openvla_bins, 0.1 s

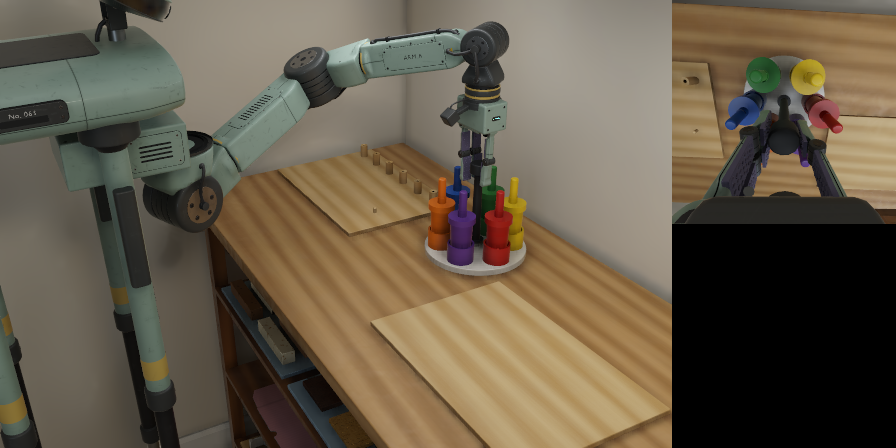R 271 -97 1441, 4 89 46, 47 39 -79, 31. Base. Camera 747, -3 -89 -45

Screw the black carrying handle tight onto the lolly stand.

128 128 127 129 162 145 32 128 128 128
